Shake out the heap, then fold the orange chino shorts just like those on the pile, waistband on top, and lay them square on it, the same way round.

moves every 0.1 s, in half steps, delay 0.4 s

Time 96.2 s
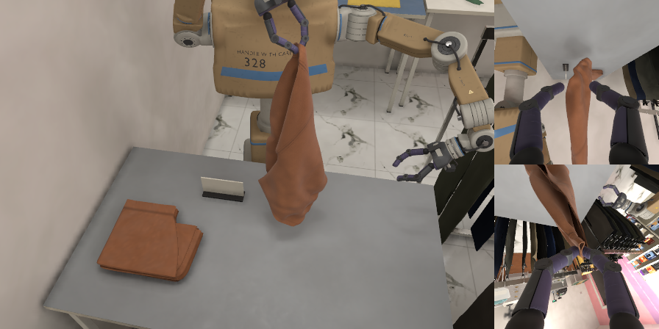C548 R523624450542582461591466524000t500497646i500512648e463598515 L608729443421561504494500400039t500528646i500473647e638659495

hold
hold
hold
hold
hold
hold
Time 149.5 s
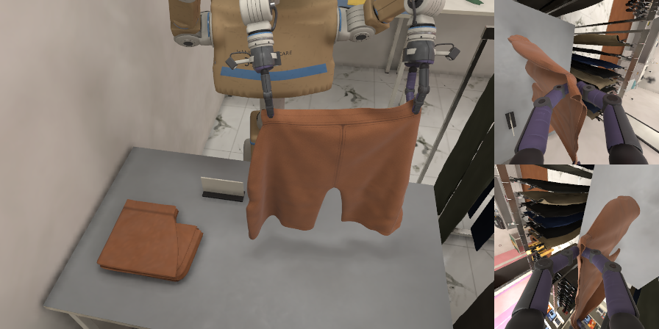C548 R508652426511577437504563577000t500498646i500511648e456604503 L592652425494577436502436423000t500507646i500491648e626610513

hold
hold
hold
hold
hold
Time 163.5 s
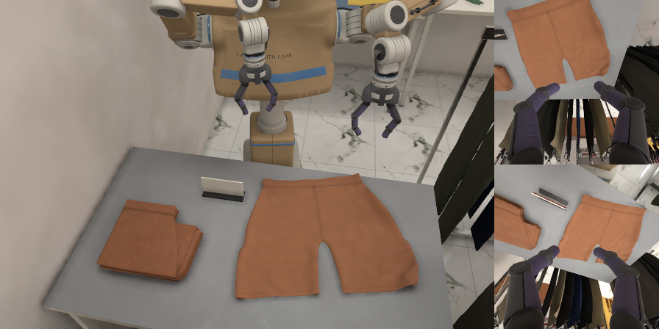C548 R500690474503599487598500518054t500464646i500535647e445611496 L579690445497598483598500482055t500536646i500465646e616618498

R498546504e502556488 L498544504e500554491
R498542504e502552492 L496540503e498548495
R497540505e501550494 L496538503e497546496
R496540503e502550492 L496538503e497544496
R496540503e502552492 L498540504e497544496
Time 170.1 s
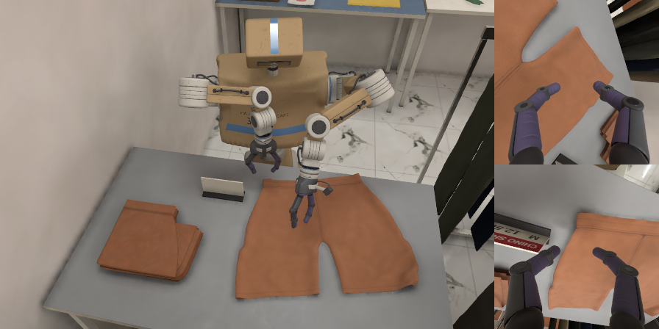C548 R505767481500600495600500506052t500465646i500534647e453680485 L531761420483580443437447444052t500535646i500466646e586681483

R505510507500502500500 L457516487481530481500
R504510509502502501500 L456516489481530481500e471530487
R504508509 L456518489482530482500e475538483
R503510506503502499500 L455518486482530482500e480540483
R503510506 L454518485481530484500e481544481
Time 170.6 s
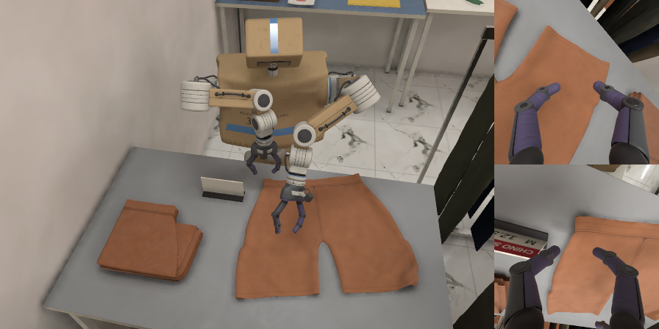C548 R506770482500600496600500505052t500465646i500534647e454682484 L520765416480574436417453471052t500535646i500466646e576684482

R504510509 L453520487480530483500e484552478
R504510509 L455520488481530481500e488554480
R504510509502502501500 L455520488481530481500e488558480
R505510507 L454520485482530482500e488554485
R505510507 L452520484482530482500e486554488
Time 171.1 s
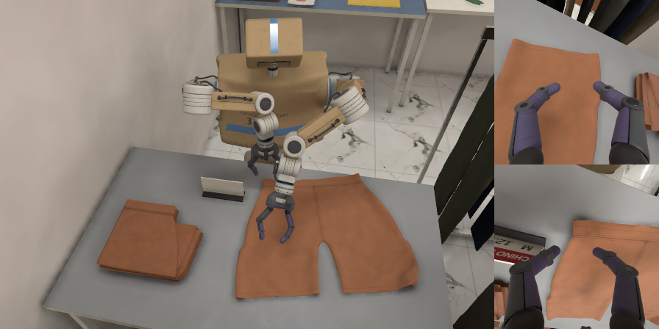C548 R507773484500600498600500504052t500465646i500534647e456685483 L508770411474567431406466502052t500535646i500466646e569693478

R505510507 L454520485482530482500e482552491
R503508508503502499500 L456520489481528484500e482546495
R503506508 L463516492485522485500e480538499
R503504506 L472510492489518490500e485528499
R503502504 L484504496494512495500e494518499
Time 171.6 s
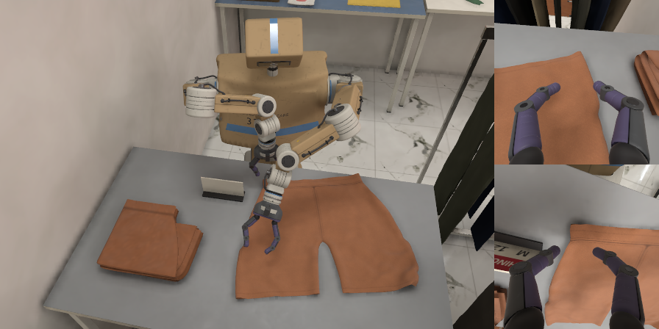C548 R508777485500600498600500503052t500465646i500534647e458687482 L496776407466561428406485531052t500535646i500466646e565706474

L496502500e498510499
Le501508498
R501498503 L501496503
hold
hold
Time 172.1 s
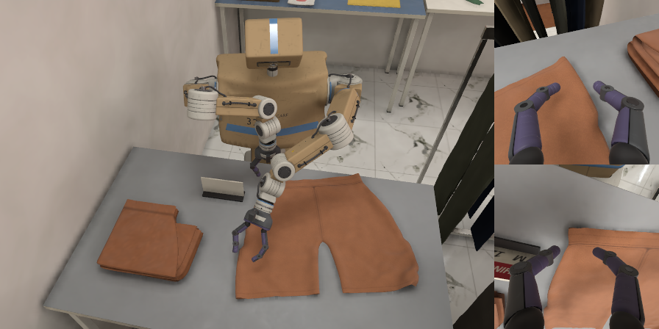C548 R509779486500600500600500502052t500465646i500534647e459688481 L487781404460558429413500549052t500535646i500466646e561714474

hold
hold
R501498503 L504498502
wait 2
R502498501
hold
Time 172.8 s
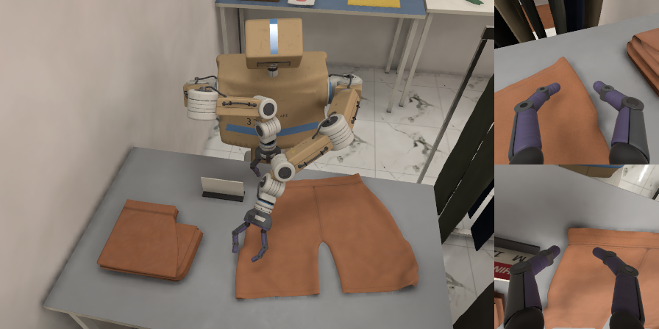C548 R509779486500600500600500502052t500465646i500534647e459688481 L487781404460557429413500549052t500535646i500466646e562714473

R501500503
R500504504 L500502500
R500508504 L496506498e496520495
R499514502 L494512495e494528495
R499520502 L494516495e495530497
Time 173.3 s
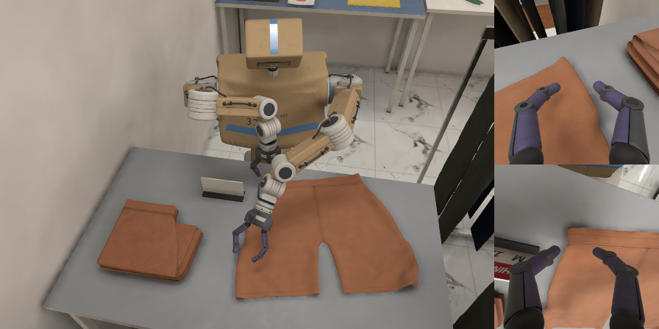C548 R509779486500600500600500502052t500465646i500534647e459688481 L488781404460557429413500549052t500535646i500466646e562714473

R499524502 L494520495e490532502
R501524503 L494520495e490532502
R501526503 L494522495e490538502
R501526503 L495520497
R499526502 L498524499
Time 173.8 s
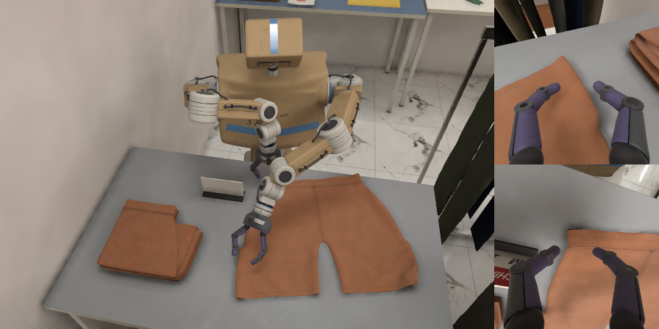C548 R509782487500600500600500502052t500465646i500534647e460690480 L486784403460558429413500549052t500535646i500466646e561718473

R498524504 L498524499
R501522503 L500522500
R501520503 L501518503
R500516500 L501516503
R499512502 L501510503
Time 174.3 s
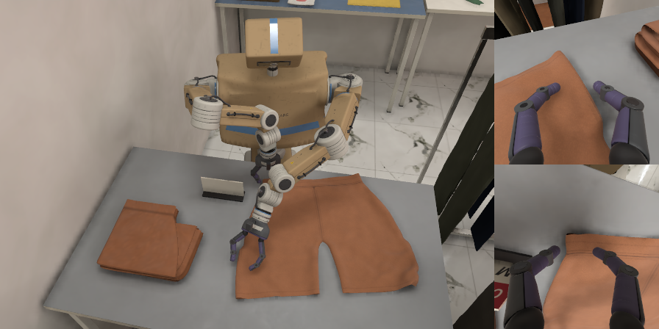C548 R509789487500600500600500502052t500465646i500534647e462695478 L485790401460558429413500549052t500535646i500466646e559725473

hold
Ri500502502 Li500500501
Ri500503502
Rt500500501i500503503
Rt500504500i500497502 Lt500495500i500504501
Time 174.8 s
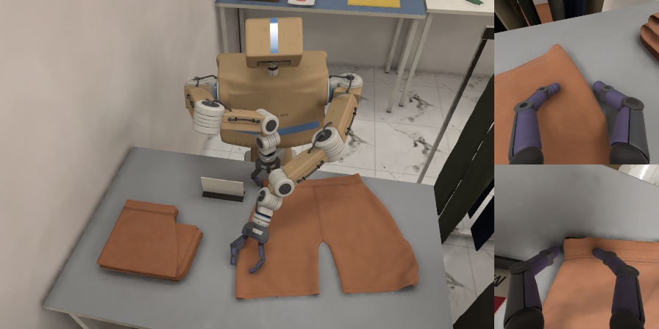C548 R509793487501600500600499502050t500465646i500532645e462698477 L485794400460557428413500549052t500535646i500466646e558729474

R497506501 L501504503
R497506501t500505500 Li500505500
Rt500505500i500496501 Lt500495500i500505500
Rt500504500 Lt500495500i500505500
Rt500505500i500501501 Lt500495500
Rt500505500 Lt500495500
Lt500495500i500505500
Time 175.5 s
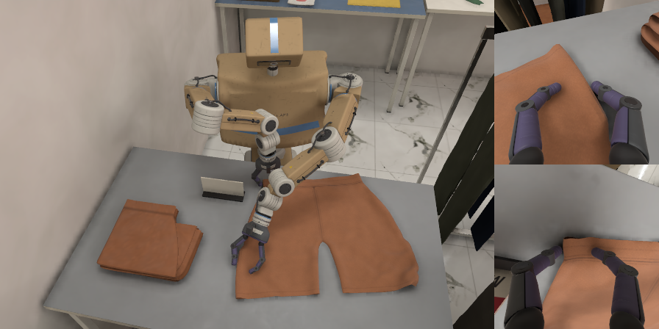C548 R509793487502600500600498502046t500469646i500531645e462698477 L485794400460557428413500548047t500531646i500468646e558729474

Rt500505500i500501501 Lt500495500
Rt500505500i500501501 Lt500495500i500500501
L500504504t500495500i500499500
Rt500505500i500501501 Lt500495500
Rt500505500 L500504504t500495500
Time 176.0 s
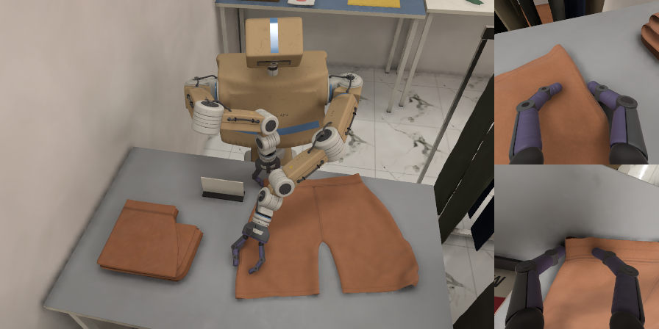C548 R509793487501600500600499502041t500474646i500532645e462698477 L485794400460557428413500548040t500525646i500469646e558729474

R499506502t500505500 Lt500495500
Rt500505500i500501501 Lt500494500
Rt500505500 Lt500494499
Rt500506500 Lt500494499i500500501
Lt500494499
Rt500506499i500501501 Lt500495500
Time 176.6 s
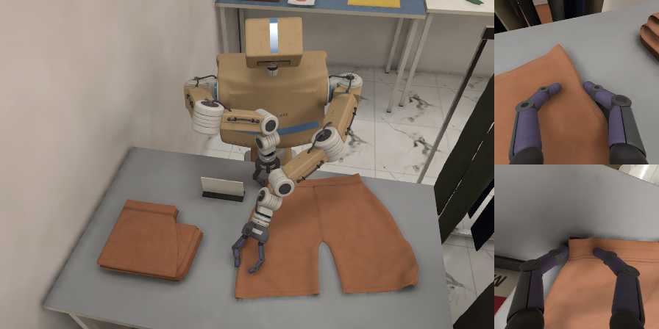C548 R509793487501600500600499502036t500480646i500533645e462698477 L485794400460557428413500549033t500518646i500468646e558729474

Rt500506499 Lt500496500i500499500
Rt500506499 Lt500496500
Rt500505500 Lt500495500
Rt500504500
Rt500504500 Lt500495500
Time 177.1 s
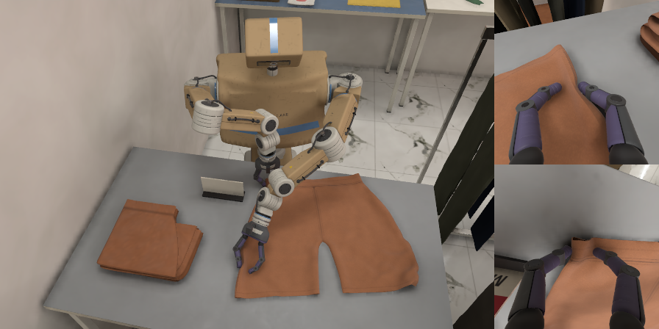C548 R509793487501600500600499502032t500485646i500534645e462698477 L485794400460557428413500549025t500510646i500468647e558729474

Rt500505500 Lt500498499i500502500
Lt500488494i500519496
Rt500505500 Lt500480487i500534488
Rt500505500 Lt500477484i500541483
Rt500506497i500491500 Lt500481488i500533485
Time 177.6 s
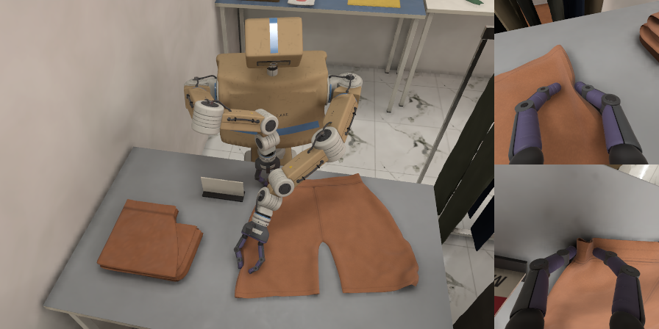C548 R509793487501600500600499502024t500492646i500533645e462698477 L485794400460557428413500549020t500504646i500467646e558729474

Rt500515491i500474494
Rt500523484i500460486
Rt500521486i500463485
Rt500519488i500468487 Lt500481487i500534484
hold
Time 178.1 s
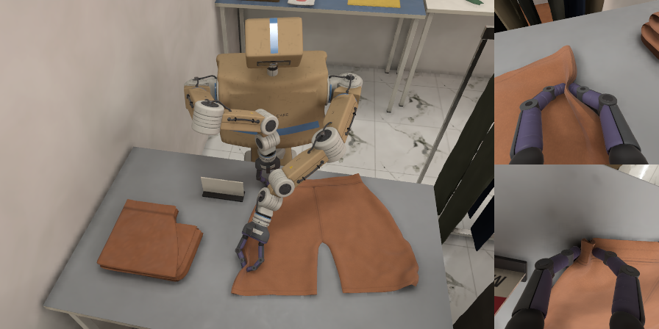C548 R509793487501600500600499502015t500500645i500532645e462698477 L485794400460557428413500549000t500495641i500478644e558729474

Rt500519488
Rt500519487i500467486
hold
R499498502t500519487 L501494503
R502490501501500498500 L502482501501498503500
R502480501500500496500 L503464499502496505500t500482488i500534485
R504472502499500493500i500466485e478482502 L504450500503494506500t500487492i500526490
R505468503498500490500e474482502 L510440503505492507500t500492496i500517495
R507464504500500487500e467480503 L517432502507490508500t500493497i500514496
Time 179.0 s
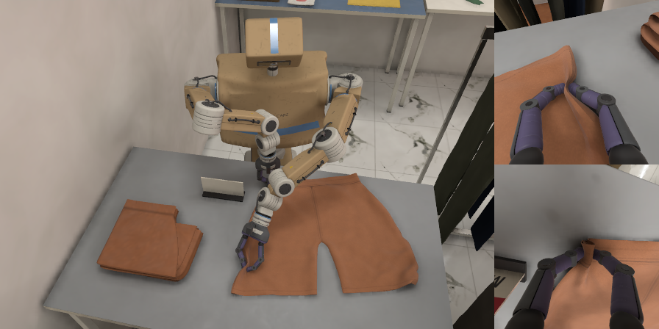C548 R509793487501600500600499502001t500505642i500523644e462698477 L485794401460557428413500549000t500494642i500478644e558729474

R512460504500500487500i500466484e466484500 L522428500506490510500i500515495
R514458503500500487500e468486501 L529426501506488510500t500490494i500520493
R521460504501500485500 L538426501506486510500t500488492i500524490
R523462503501500485500 L544428502506484510500t500485490i500528488
R529462501501500485500 L549432501507484508500t500483488i500532485
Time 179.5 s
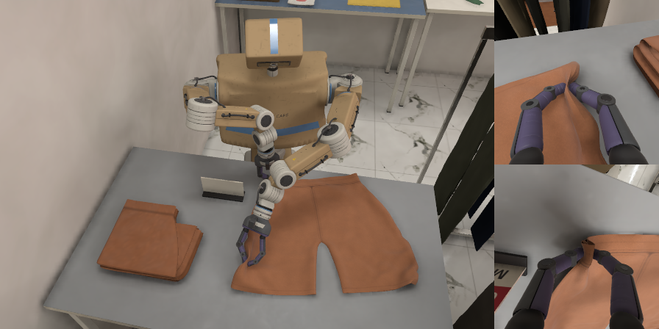C548 R510787486509600500600491502001t500505643i500523644e457694478 L487782400461557428410493543001t500495643i500478645e562721473

R533464501499500484500 L555434502509484509500t500481486i500535482
R535466502499500484500 L563438501508482511500i500536482
R537468503499500484500 L567442501506480510500
R541470503499500484500 L572446499507480508500
R543474504499500484500 L577450499509480509500
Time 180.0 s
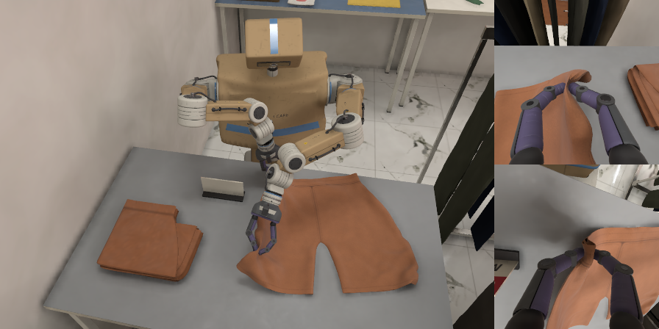C548 R516777487521598500598479501001t500505643i500523645e450691478 L497764400465558426407483532000t500495643i500478645e571710472

R543478504501500485500 L577458499508480511500
R544480502501500485500 L579462500506480510500
R542484502501500485500 L574470500505480507500
R539488502500500487500e508506497 L570476500505482507500
R537490503499498488500 L563480501505484507500i500535483
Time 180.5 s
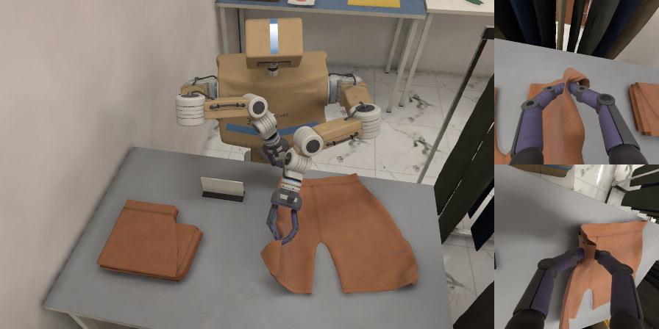C548 R526770487535594500594465501001t500505643i500523645e450691478 L514750400472560425405473515000t500495643i500478645e584702473

R530492502498500490500 L555484502504486505500t500487491i500527489
R523494503500500491500 L544488502503488504500t500492496i500518494
R519494503499500493500 L535492502503490504500t500494496i500515495
R512496504 L521494502
R505498503499500497500
